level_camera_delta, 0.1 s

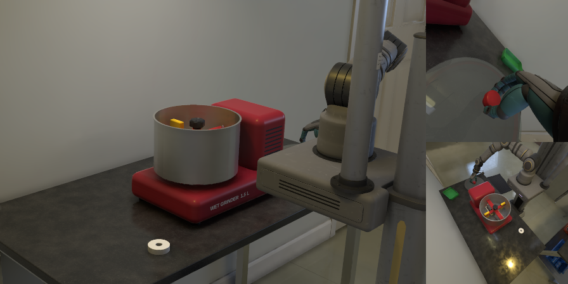R 343 683 1921, -1 100 0, -74 -1 67, 28, tips 13 16 104, 20 57 105, 5 57 105. Base. Camera 731, 1 33 94, 100 -4 0

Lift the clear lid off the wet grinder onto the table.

R500513500500500499485t502520495i498489497m500492497 B500500500
